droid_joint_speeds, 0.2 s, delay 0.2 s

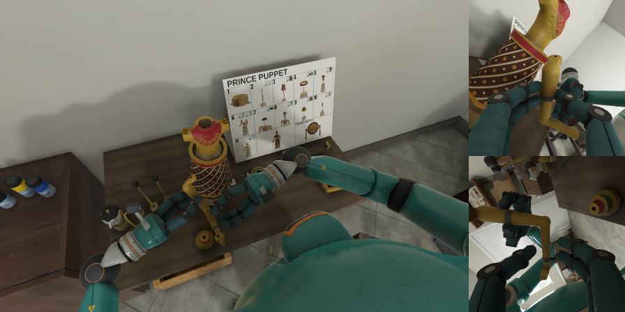R joints 48 26 -50 107 -78 52 -37, 279 152 173, -37 89 -26, -22 -36 -91, 30, tips 0 -24 145, 12 23 146, -12 23 147. L joints -15 29 16 127 -63 57 -127, 323 212 198, 53 -85 2, -68 -41 61, 15, tips 0 18 145, 12 -14 146, -12 -15 146. Torso joints 470. Base. Camera 87 169 709, 55 -13 -82, -18 -98 3

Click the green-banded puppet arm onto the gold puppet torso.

[-0.02, 0.05, 0.04, 0.02, 0.04, 0.03, -0.02, 0.76, 0.000, 0.000, 0.000, 0.000, 0.000, 0.000, 0.000, 0.000, 0.000, 0.00, 0.00, 0.00, 0.00, 0.00, 0.00, 0.00, 1.00, 0.000, 0.000, 0.000, 0.000, 0.000, 0.000, 0.000, 0.000, 0.000, 0.000, 0.000, 0.000, 0.00]
